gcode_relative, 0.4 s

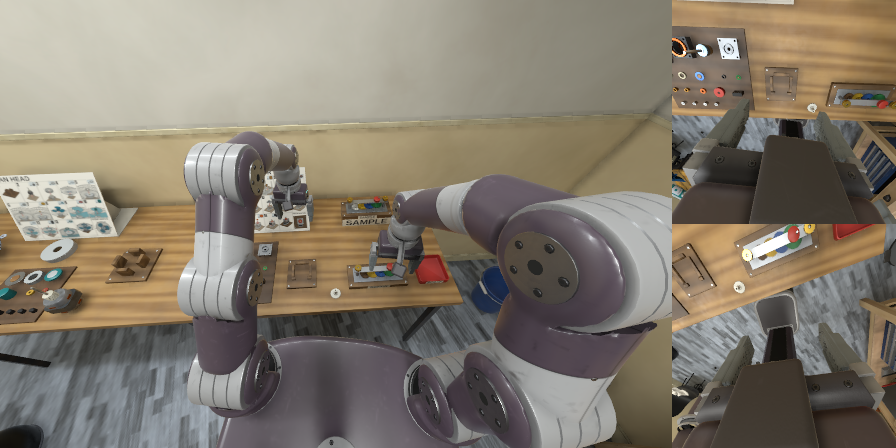R 332 -116 329, 0 0 -100, 0 -100 0, 94. L 511 186 305, 0 0 -100, 0 -100 0, 94. Base. Camera 20 4 861, 64 6 -77, 9 -100 0

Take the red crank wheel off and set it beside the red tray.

T1 G91 G1 X-0.1 Y-0.3 Z0.0
M100 (base) 37.8 -43.7 6.8
